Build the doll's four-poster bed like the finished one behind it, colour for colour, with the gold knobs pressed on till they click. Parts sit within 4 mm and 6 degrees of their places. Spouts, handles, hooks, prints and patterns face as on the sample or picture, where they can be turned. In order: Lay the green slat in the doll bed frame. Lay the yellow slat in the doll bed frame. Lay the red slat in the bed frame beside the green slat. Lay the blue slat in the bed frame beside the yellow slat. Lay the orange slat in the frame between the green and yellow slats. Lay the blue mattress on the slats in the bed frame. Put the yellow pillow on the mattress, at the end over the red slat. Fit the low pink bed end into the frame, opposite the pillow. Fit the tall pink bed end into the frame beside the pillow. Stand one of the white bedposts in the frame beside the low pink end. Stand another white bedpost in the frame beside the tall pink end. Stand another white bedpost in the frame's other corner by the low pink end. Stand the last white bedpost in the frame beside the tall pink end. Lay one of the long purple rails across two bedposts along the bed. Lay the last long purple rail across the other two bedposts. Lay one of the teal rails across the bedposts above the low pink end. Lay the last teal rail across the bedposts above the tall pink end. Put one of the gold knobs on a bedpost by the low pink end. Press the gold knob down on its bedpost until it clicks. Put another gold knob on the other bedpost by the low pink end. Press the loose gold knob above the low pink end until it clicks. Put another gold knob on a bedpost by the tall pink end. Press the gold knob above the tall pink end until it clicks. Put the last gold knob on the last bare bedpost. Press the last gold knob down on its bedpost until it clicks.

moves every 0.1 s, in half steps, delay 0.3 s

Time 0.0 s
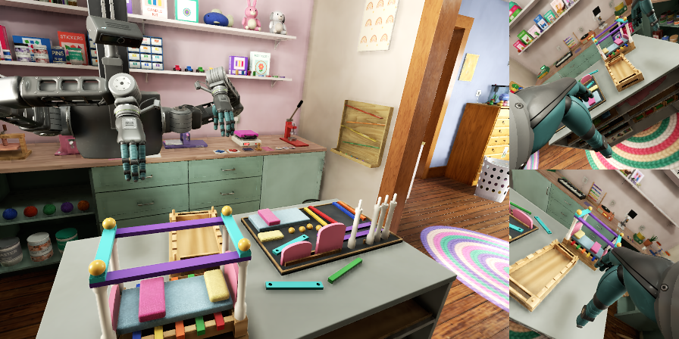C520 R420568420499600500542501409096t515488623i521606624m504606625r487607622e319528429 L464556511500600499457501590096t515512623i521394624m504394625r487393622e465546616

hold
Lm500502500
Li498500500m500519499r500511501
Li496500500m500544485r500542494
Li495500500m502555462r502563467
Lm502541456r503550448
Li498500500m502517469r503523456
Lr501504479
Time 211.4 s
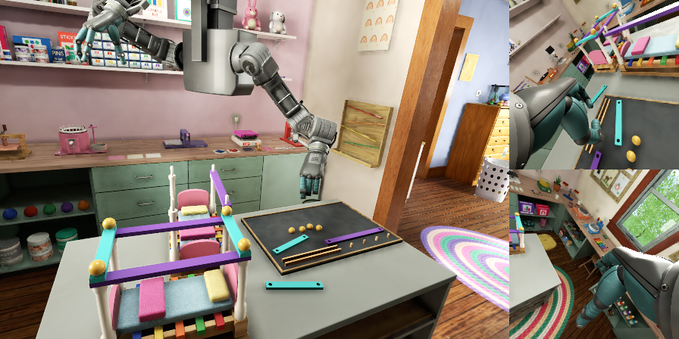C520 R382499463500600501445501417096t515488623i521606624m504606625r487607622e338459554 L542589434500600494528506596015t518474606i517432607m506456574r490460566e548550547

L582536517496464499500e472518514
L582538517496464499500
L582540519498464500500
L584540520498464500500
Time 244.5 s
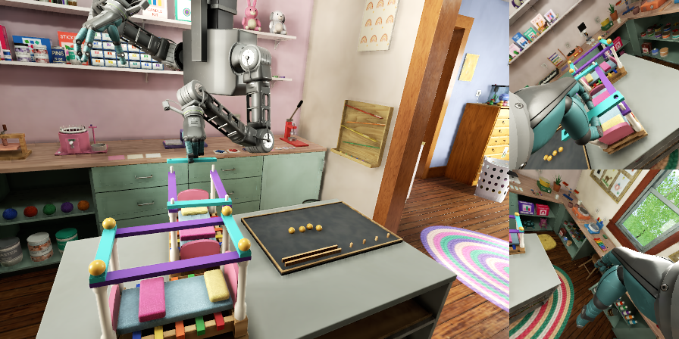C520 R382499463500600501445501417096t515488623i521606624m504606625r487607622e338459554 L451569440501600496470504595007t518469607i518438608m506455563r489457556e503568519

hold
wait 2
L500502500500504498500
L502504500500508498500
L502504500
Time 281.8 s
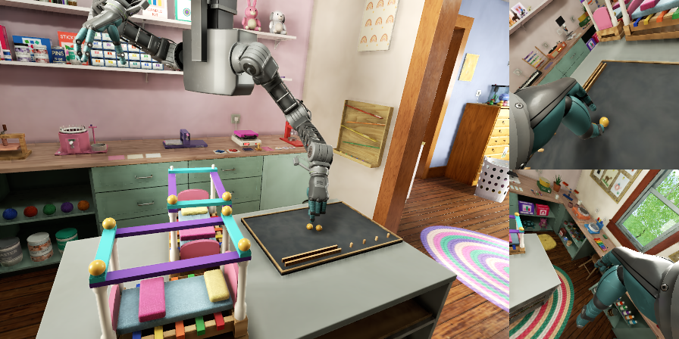C520 R382499463500600501445501417096t515488623i521606624m504606625r487607622e338459554 L551614451501600499508501600020t515478624i515430625m507456574r490460566e546547563

L500512502
L500524502
L500530502
L500528500
L500528498
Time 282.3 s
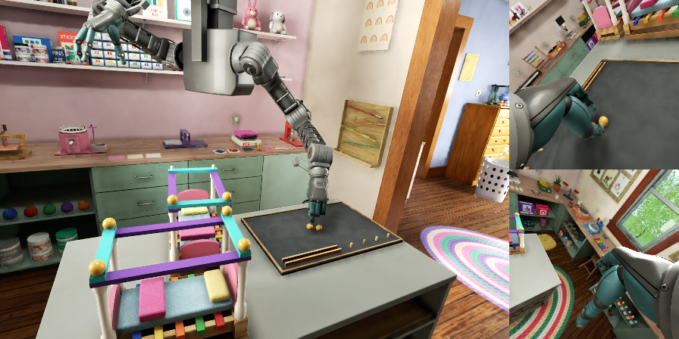C520 R382499463500600501445501417096t515488623i521606624m504606625r487607622e338459554 L551616452501600499508501600020t515478624i515430625m507456574r490460566e546547563

L500524498
L500514500
hold
hold
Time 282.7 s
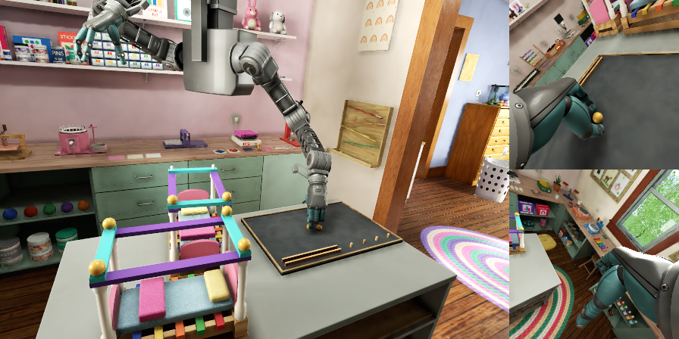C520 R382499463500600501445501417096t515488623i521606624m504606625r487607622e338459554 L551622451501600499508501600020t515478624i515430625m507456574r490460566e545549562

hold
L500500500t500495499i500504499m500500499
Lt501493499i501507499m500500497r500500497
L502500499t500493499
Li500504499m500500497r500500497
Lt499504501i499497501m500500503r500500503
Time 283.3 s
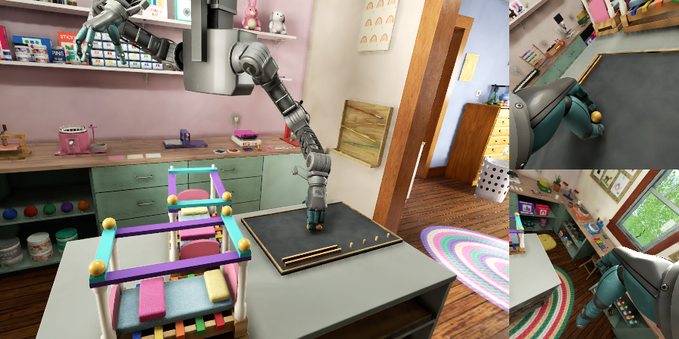C520 R382499463500600501445501417096t515488623i521606624m504606625r487607622e338459554 L551623451501600499508501600018t515477624i515430625m507456574r490460566e545549561

L498500500t500500501i500501500m500500503r500500503
Lt500496499i500504499m500500499r500499499
Lt500501500i500498500m500500501r500500501
Lt500497500i500501501
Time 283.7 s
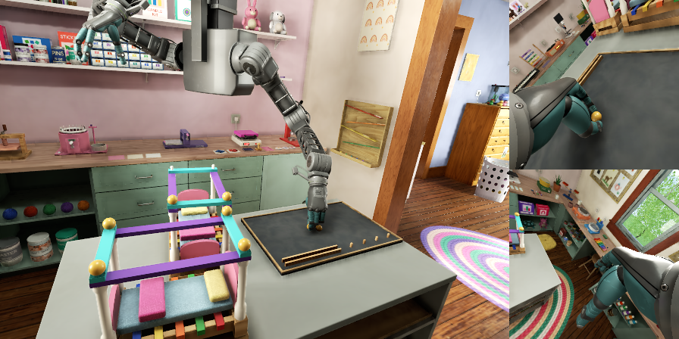C520 R382499463500600501445501417096t515488623i521606624m504606625r487607622e338459554 L552623451501600499508501600011t515471623i515435624m507456571r490460563e545549561

Lt500498500i500500501r500500502
Lt500494499i500505499m500500498r500500498
Lt500494499i500506498m500500497r500500497
Lm500500497r500500497
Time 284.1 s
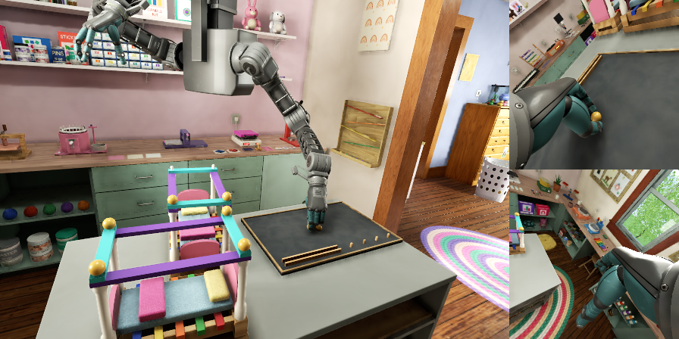C520 R382499463500600501445501417096t515488623i521606624m504606625r487607622e338459554 L551623451501600499508501600011t515472624i515434625m507457573r490460565e545549561

Lt501494499i501505499m500500497r500500497
Lm500500497r500500497
Lm500500497r500500497
Lm500500497r500499497
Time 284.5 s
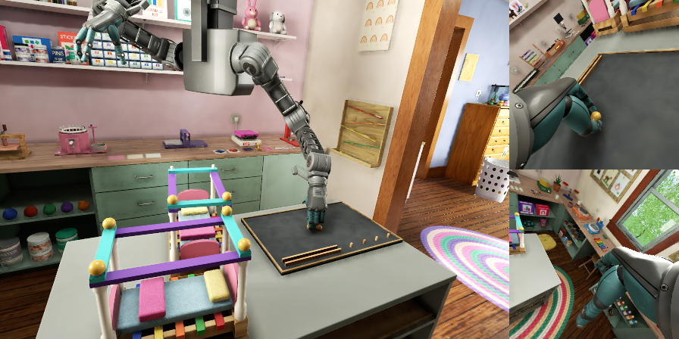C520 R382499463500600501445501417096t515488623i521606624m504606625r487607622e338459554 L551623451501600499508501600008t515469624i515436625m507456571r490460563e545549561

L500498500
L500482500m500500497
L498462500m500499498r500499499
L490442500
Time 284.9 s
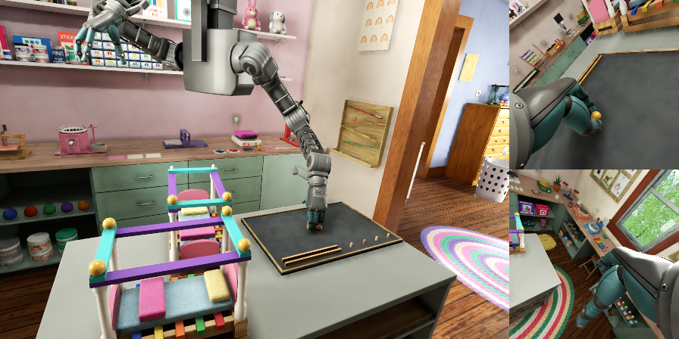C520 R382499463500600501445501417096t515488623i521606624m504606625r487607622e338459554 L551623451501600499508501600007t515469624i516436625m507456567r490459559e545549561

L478430499500502500500
L458424496
L438424494500502502500
L422432490500502502500
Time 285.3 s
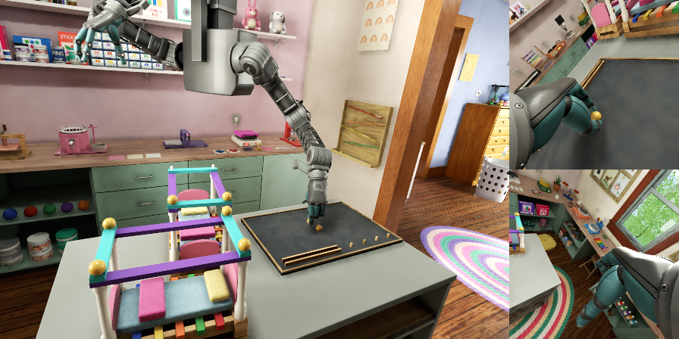C520 R382499463500600501445501417096t515488623i521606624m504606625r487607622e338459554 L550615451501600499508501600008t515469624i516436625m507456565r490458558e546547563

L416438489500504500500
L412442490
L410446489500504500500
L408448489
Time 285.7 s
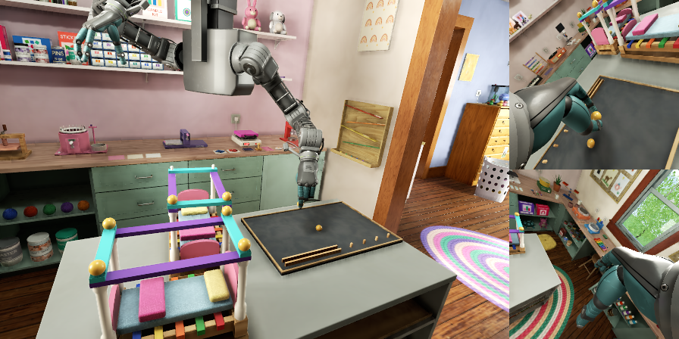C520 R382499463500600501445501417096t515488623i521606624m504606625r487607622e338459554 L538599450500600499510501600008t515469624i516436625m507455564r490458558e546547564

L409448487502504500500
L408450489502504500500
L408450489500504500500
L408452489500504502500
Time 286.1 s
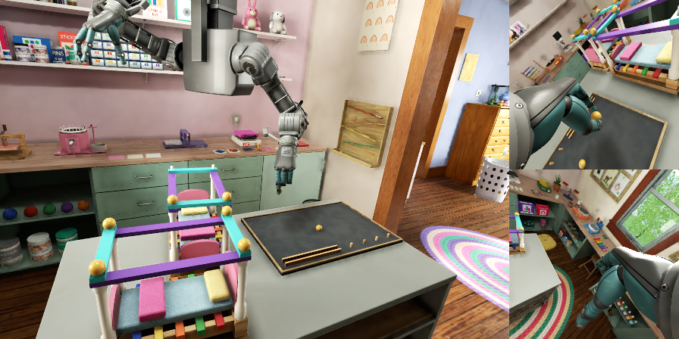C520 R382499463500600501445501417096t515488623i521606624m504606625r487607622e338459554 L518587447501600499512501599008t515469624i516436625m507455564r490458558e543551559

L407454486
L406456488502504500500
L404456488
L404458488500504500500
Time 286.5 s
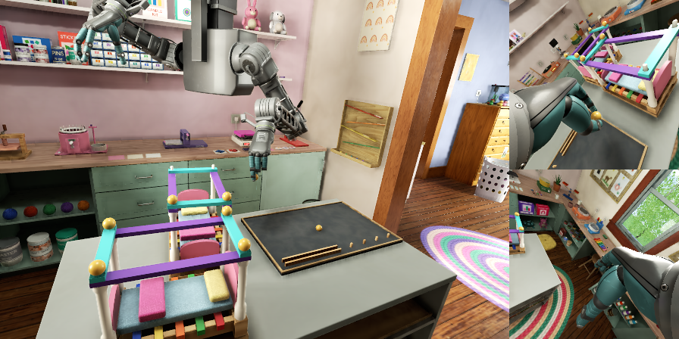C520 R382499463500600501445501417096t515488623i521606624m504606625r487607622e338459554 L498576445500600499515501599008t515469624i516436625m507455564r490458558e541555546

L404460488500504500500
L404462488500504500500
L402464487500504502500
L400468487501504502500
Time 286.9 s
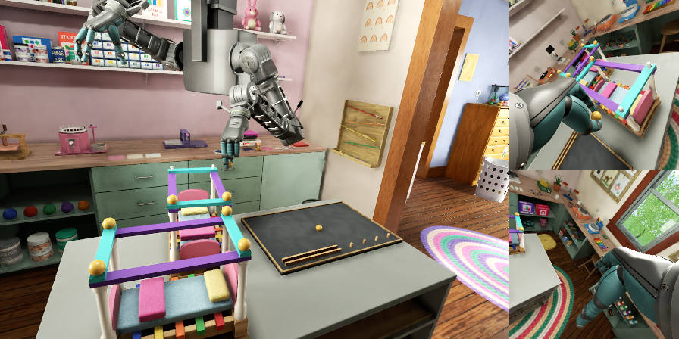C520 R382499463500600501445501417096t515488623i521606624m504606625r487607622e338459554 L477566442500600499517501598008t515469624i516436625m507455564r490458558e535559528

L402474487502504500500
L413488488500504500500
L426506491500504502500
L448528496
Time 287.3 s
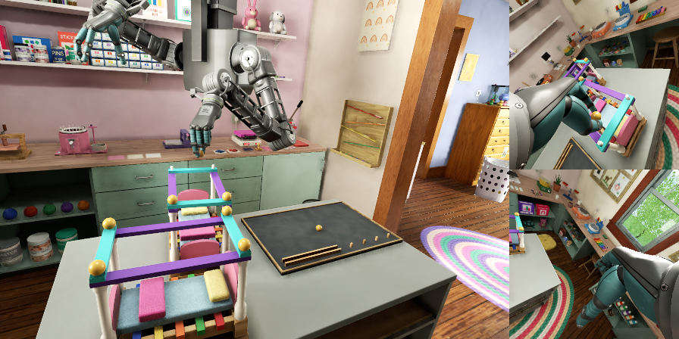C520 R382499463500600501445501417096t515488623i521606624m504606625r487607622e338459554 L455559439500600500520500598008t515469624i516436625m507455564r490458558e521560509

L468540497
L488540499500500500500
L496528499
L500514500
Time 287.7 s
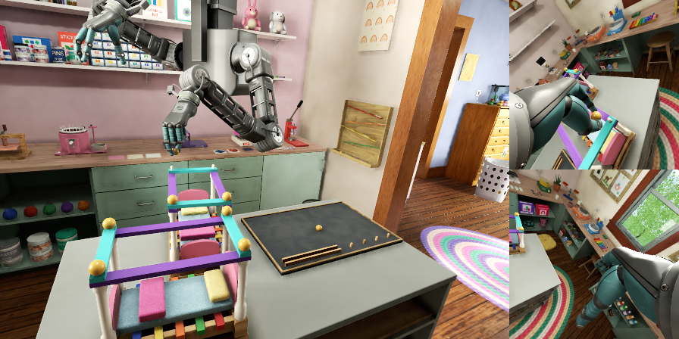C520 R382499463500600501445501417096t515488623i521606624m504606625r487607622e338459554 L439559437500600500522500597008t515469624i516436625m507455564r490458558e510560502

L500506500
hold
hold
hold
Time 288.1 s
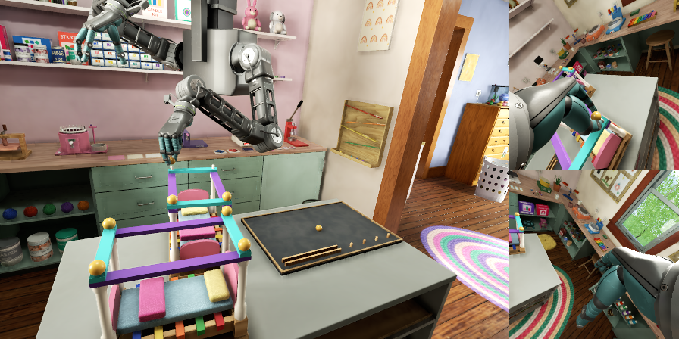C520 R382499463500600501445501417096t515488623i521606624m504606625r487607622e338459554 L437566436500600500522500597008t515469624i516436625m507455564r490458558e510561504

hold
L500502500
L500504500
L500508500
L500510500
L500510502
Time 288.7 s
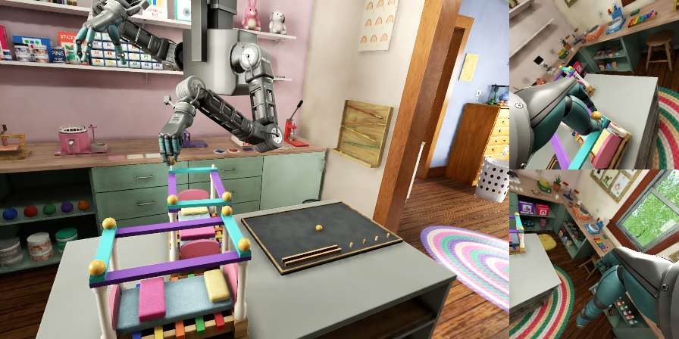C520 R382499463500600501445501417096t515488623i521606624m504606625r487607622e338459554 L437566436500600500522500597008t515469624i516436625m507455564r490458558e510561505

L500510500
L500510500
L500508500t500494498
hold
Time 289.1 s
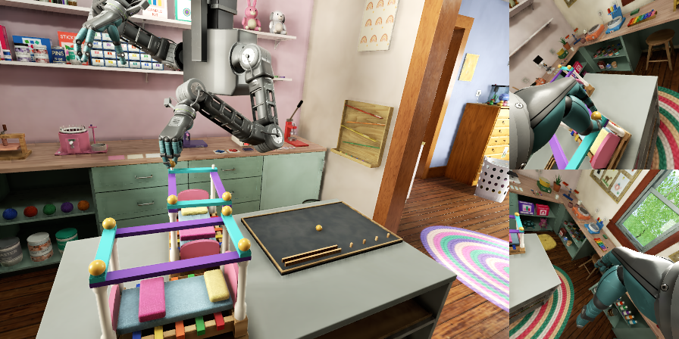C520 R382499463500600501445501417096t515488623i521606624m504606625r487607622e338459554 L437568437500600500522500597008t515469624i516436625m507455564r490458558e511562506

hold
hold
L500498500t500497499i500503499
L500496500t501500500i500501500
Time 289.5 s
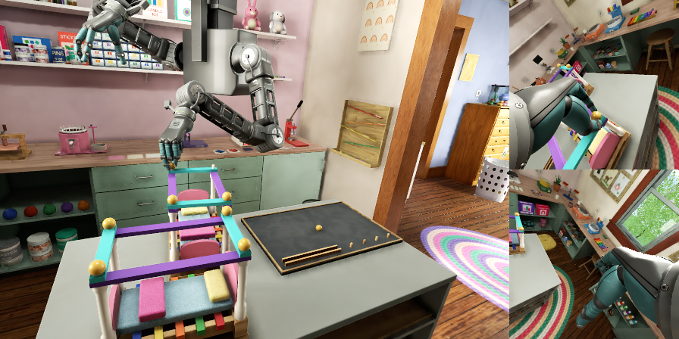C520 R382499463500600501445501417096t515488623i521606624m504606625r487607622e338459554 L437570437500600500522500597008t515468624i516436625m507455564r490458558e511562506

Lt500502500i500498500
L500498500t500503500i500497500
L500492500
L500486500t500497501i500504501m499501510r500502509
L501486496t500497501i500504501
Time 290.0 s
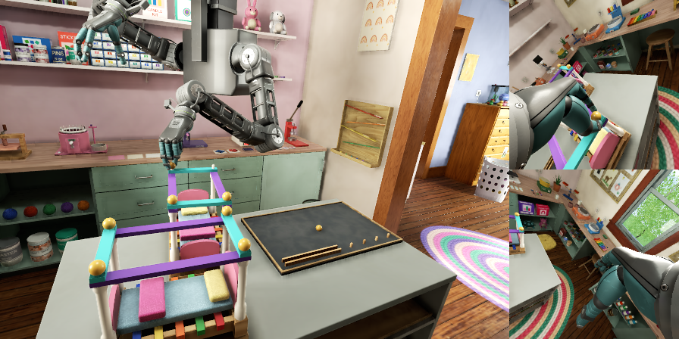C520 R382499463500600501445501417096t515488623i521606624m504606625r487607622e338459554 L437569437500600500522500597009t515470624i515435625m507455565r490458558e511562506

L501490494500500502500t500496501i500505500
L501494496t500495500i501508499
L500496500t500495500
L500496500t500494500i501506500
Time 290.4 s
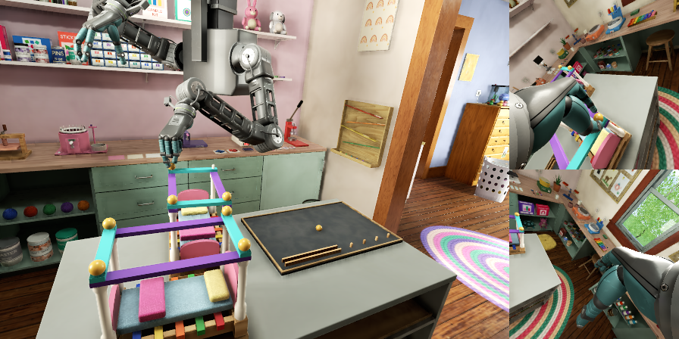C520 R382499463500600501445501417096t515488623i521606624m504606625r487607622e338459554 L437567436500600500522500597008t515469624i515436626m506457572r490460564e511561505

Lt500495500i500504500
Lt500495500i500504500
Lt500495500i501505500
Lt500494498i501506498m500500499r500500499
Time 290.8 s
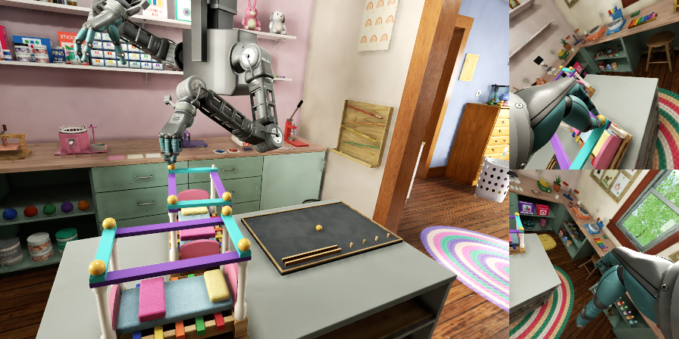C520 R382499463500600501445501417096t515488623i521606624m504606625r487607622e338459554 L437566436499600500522500597000t515464625i516443625m506456574r490460566e510561505

Lt501488496i502512496m500500497r500500497
Lt500490496i501510496
Lt500495499i500505499m500500497r500500497
L500502500t501493498i501507498m500500497r500500497
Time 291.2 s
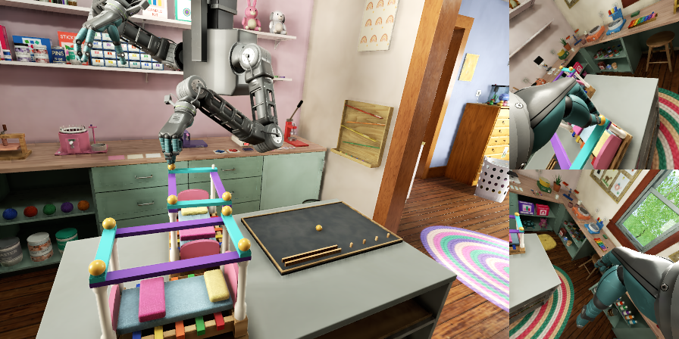C520 R382499463500600501445501417096t515488623i521606624m504606625r487607622e338459554 L437566436499600500522501597000t515459625i517447626m506456574r490460566e510561505

L500506502499500498500t501487495i502512495m500500497r500500497
L500510502t502485494i503515494m500500497r500500497
L501514502t501489496i502511496m500500497r500499497
L501520504t501492497i501508497
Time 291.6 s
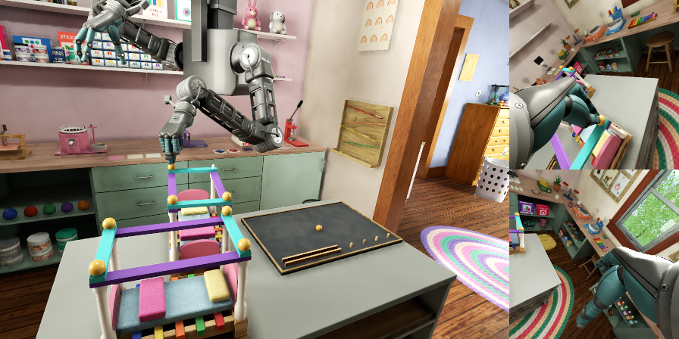C520 R382499463500600501445501417096t515488623i521606624m504606625r487607622e338459554 L437566436499600500522501597000t515459625i516448626m506456570r490460562e510561505

L503524507t501492498r500499500
L502528509m500500501
L504532509r500500501
L504538509r500500501
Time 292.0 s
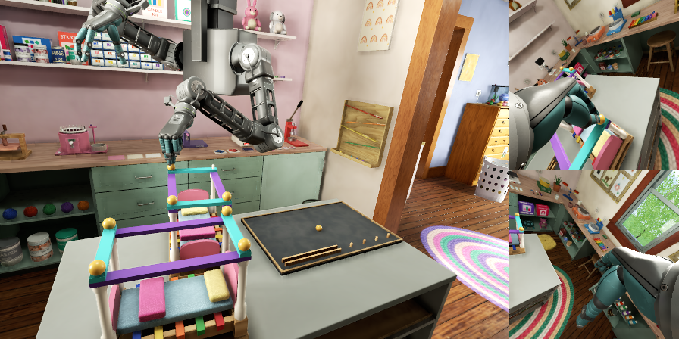C520 R382499463500600501445500417096t515488623i521606624m504606625r487607622e338459554 L437567436499600498522502597000t514458624i517448626m506456567r490459559e511561505

L505544512
L505546512
L505548514
hold
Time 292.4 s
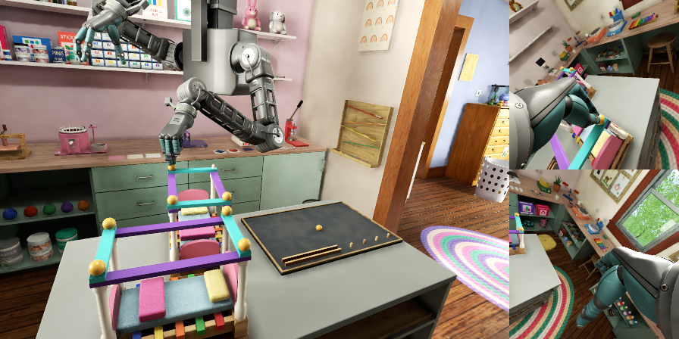C520 R382499463500600500445500417096t515488623i521606624m504606625r487607622e338459554 L437567436499600497522503597000t514458625i516447626m506456567r490459560e512562506

L505546514
L504538511
L503530507
L501520504
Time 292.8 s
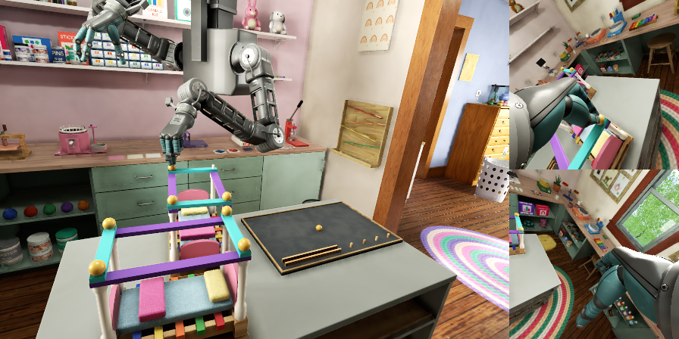C520 R382499463500600500445500417096t515488623i521606624m504606625r487607622e338459554 L438567436498600497522504597000t514458625i516447626m506456567r490459560e512562507

L501512502
L500502502
L500496500
L500496500t502491497i502510497
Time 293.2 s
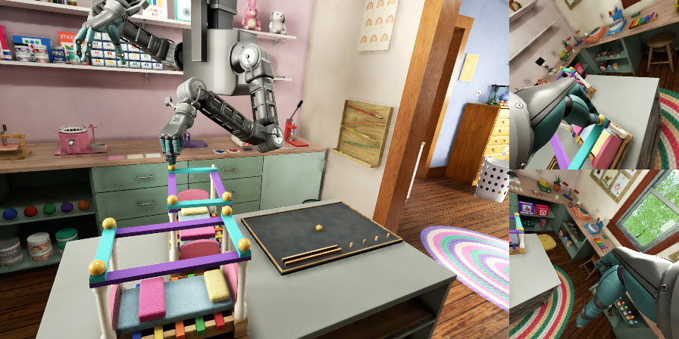C520 R382499463500600501445501417096t515488623i521606624m504606625r487607622e338459554 L438567436499600498522502597000t514458625i516447626m506456567r490459560e511562506

L500496500t502490496i502511496
Lt502489496i502512496m500500499r500500499
Lt502488496m500500498
L500498500i502513495r500499498
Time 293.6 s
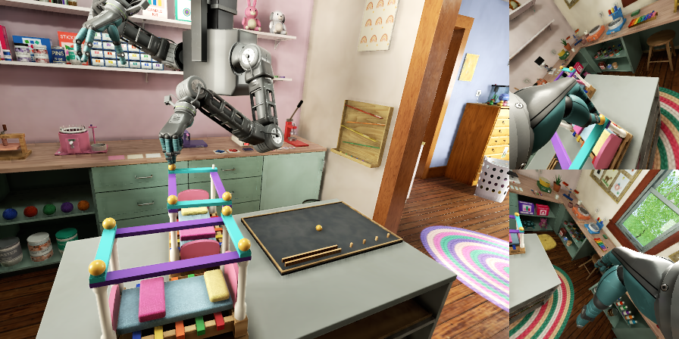C520 R382499463500600501445501417096t515488623i521606624m504606625r487607622e338459554 L438566436500600499522501597000t514458625i517447626m506456567r490459560e510561505

L502484500t502495497i501506497m500500501r500500501
L508468500t501509500i499492500m500500505r500501504
L524462502t501518500i498482500m500500506r500502507
L542466504500502500500t500518500i498482500m500500503
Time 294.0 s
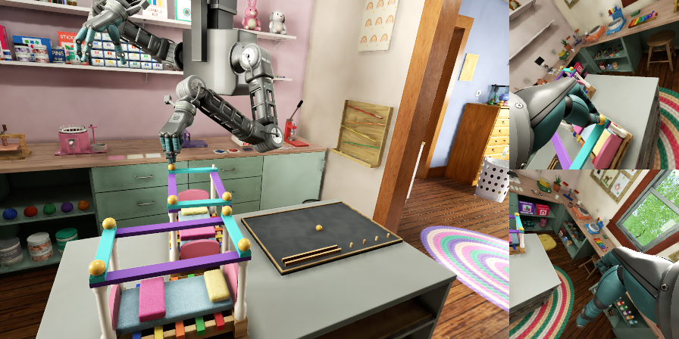C520 R382499463500600501445501417096t515488623i521606624m504606625r487607622e338459554 L438565436500600499522501597000t514458625i517448626m506456566r490458559e510561505

L566484507m500500502
L584502510500502500500m500500502r500500501
L594518512502502500500
L598528513502504499500m500500502
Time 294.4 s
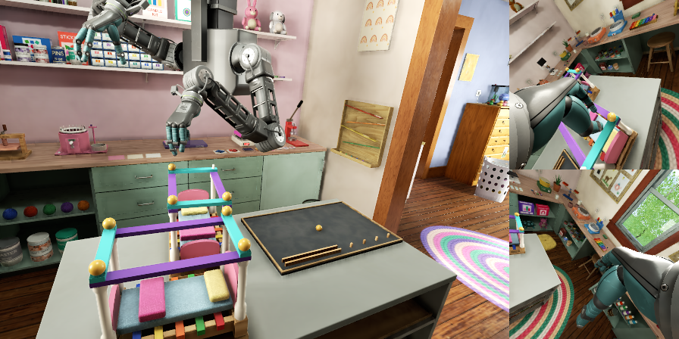C520 R382499463500600501445501417096t515488623i521606624m504606625r487607622e338459554 L444557437500600499523501597015t515475624i515432625m506456571r490460565e512560503

L598532511
L598534511498502500500
L596536510500502500500
L596538512500502500500
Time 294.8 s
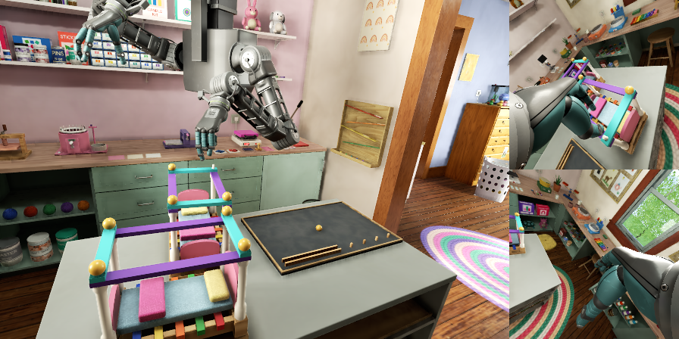C520 R382499463500600501445501417096t515488623i521606624m504606625r487607622e338459554 L465562440500600500525500597020t515478624i515429625m506456574r490460566e528559515

L594538510500502500500
L594540510500502498500
L594542510500502498500
L594542510500504500500
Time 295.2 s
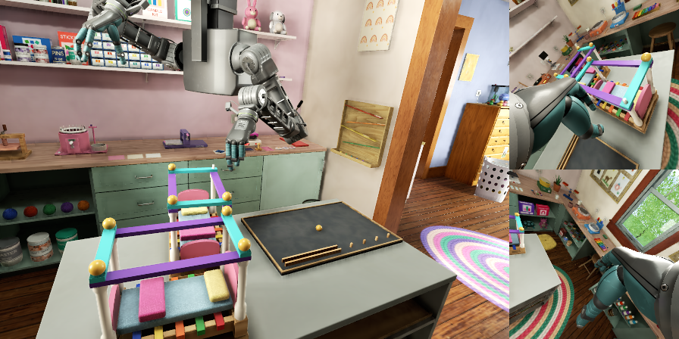C520 R382499463500600501445501417096t515488623i521606624m504606625r487607622e338459554 L486570442499600499527501596020t515478624i515429625m506457574r490460566e539557533

L594544512
L592544509500502500500
L590546509
L590548509498502500500
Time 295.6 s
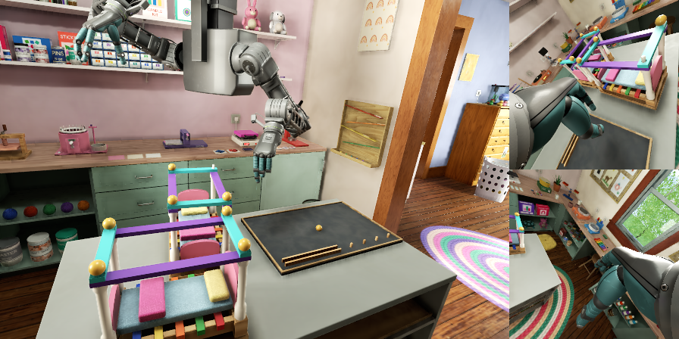C520 R382499463500600501445501417096t515488623i521606624m504606625r487607622e338459554 L507579444500600499529501596020t515478624i515429625m506457574r490460566e544552549

L592550511
L592550511500502498500
L590548509500504498500
L588548509
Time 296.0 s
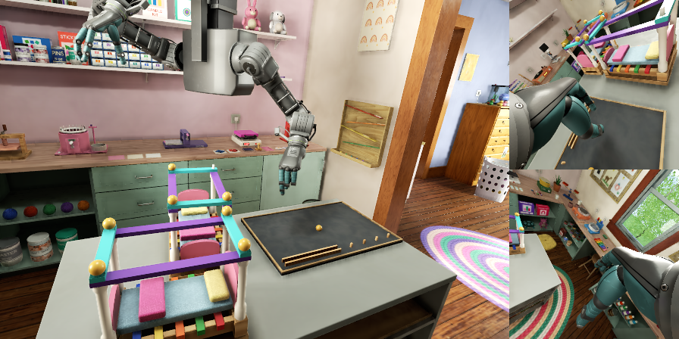C520 R382499463500600501445501417096t515488623i521606624m504606625r487607622e338459554 L528589447500600499531501595020t515478624i515429625m506457574r490460566e547548558

L584552510500502500500
L578554508
L560554506500502500500
L540550505
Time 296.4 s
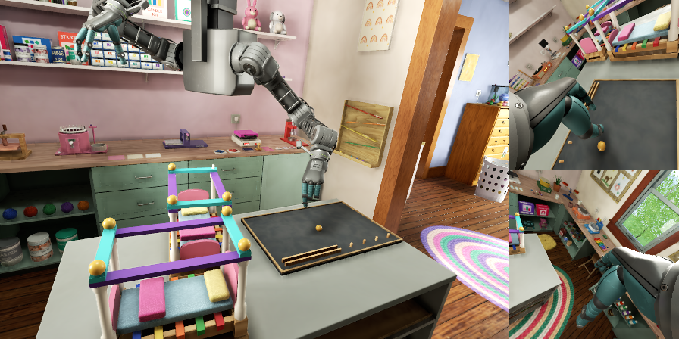C520 R382499463500600501445501417096t515488623i521606624m504606625r487607622e338459554 L548600449500600499532501595020t515478624i515429625m506457574r490460566e550545561

L518538502
L504526499
L500514498
L500506500
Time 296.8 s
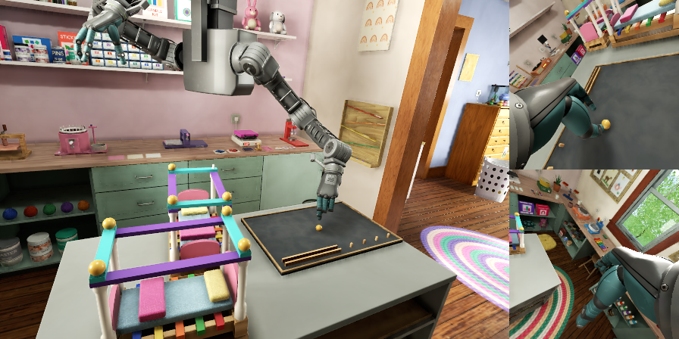C520 R382499463500600501445501417096t515488623i521606624m504606625r487607622e338459554 L559611451500600499533501594020t515478624i515429625m506457574r490460566e550545559

hold
hold
hold
hold
L500512500
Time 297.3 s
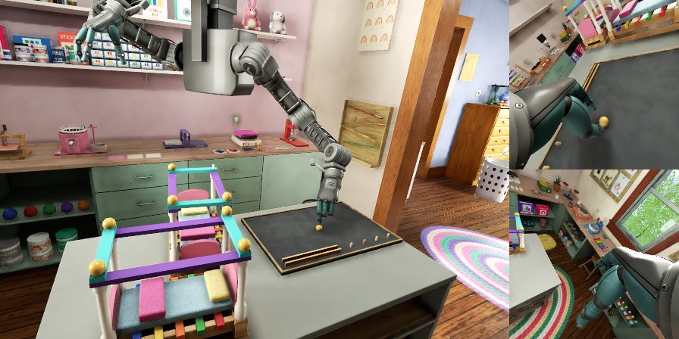C520 R382499463500600501445501417096t515488623i521606624m504606625r487607622e338459554 L559614450500600499533501594020t515478624i515429625m506457574r490460566e550546558

L500522498
L500528498
L500530498
L498528500
L500524500
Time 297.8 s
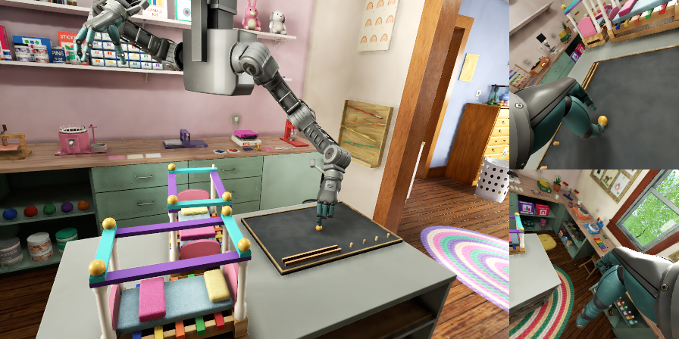C520 R382499463500600501445501417096t515488623i521606624m504606625r487607622e338459554 L559616450500600499533501594020t515478624i515429625m506457574r490460566e549547557

hold
L500504500
hold
hold
